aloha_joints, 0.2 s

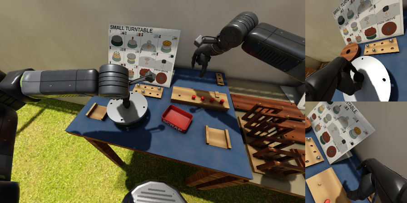R joints 108 37 -86 84 76 -67 33, 641 -153 152, 0 0 -100, 96 29 0, 48, tips 15 4 125, 15 89 125, 7 44 74, -10 40 66, -22 39 59. L joints 103 41 -87 127 61 -107 108, 456 160 94, 0 0 -100, -88 -48 0, 15, tips 14 -26 124, 15 -66 126, 7 -45 63, -10 -43 56, -22 -42 51. Torso joints 185. Base. Head 6 40. Camera 158 9 463, 65 8 -76, 10 -100 -2
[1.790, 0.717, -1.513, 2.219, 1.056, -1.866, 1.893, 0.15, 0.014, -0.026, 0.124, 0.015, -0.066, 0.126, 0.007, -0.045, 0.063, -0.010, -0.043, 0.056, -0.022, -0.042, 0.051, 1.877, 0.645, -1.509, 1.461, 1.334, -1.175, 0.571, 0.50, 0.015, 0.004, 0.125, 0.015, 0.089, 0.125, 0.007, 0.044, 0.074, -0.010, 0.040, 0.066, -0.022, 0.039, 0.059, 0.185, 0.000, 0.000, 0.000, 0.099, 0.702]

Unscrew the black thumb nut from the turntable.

[1.791, 0.715, -1.512, 2.218, 1.060, -1.867, 1.891, 0.00, 0.016, -0.036, 0.122, 0.017, -0.055, 0.123, 0.007, -0.045, 0.063, -0.011, -0.043, 0.056, -0.022, -0.042, 0.051, 1.877, 0.646, -1.509, 1.462, 1.333, -1.175, 0.571, 0.50, 0.015, 0.004, 0.125, 0.015, 0.089, 0.125, 0.007, 0.044, 0.075, -0.010, 0.041, 0.066, -0.021, 0.039, 0.059, 0.185, 0.000, 0.000, 0.000, 0.100, 0.701]
